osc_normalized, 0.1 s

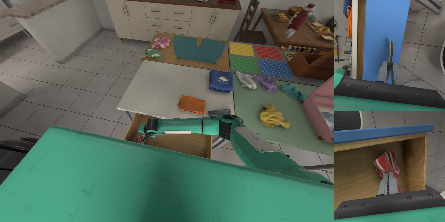R 347 227 761, 1 42 -91, 1 91 42, 2. L 199 64 719, 87 -15 -46, -46 5 -89, 12. Base. Head 12 58. Camera 121 16 1502, 52 11 -85, 21 -98 0

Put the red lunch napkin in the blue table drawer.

[-0.001, -0.026, -0.023, 0.030, -0.011, -0.002, 1.00, 0.000, 0.000, 0.000, 0.000, 0.000, 0.000, 1.00, 0.000, 0.000, 0.000, 0.000, 0.000]
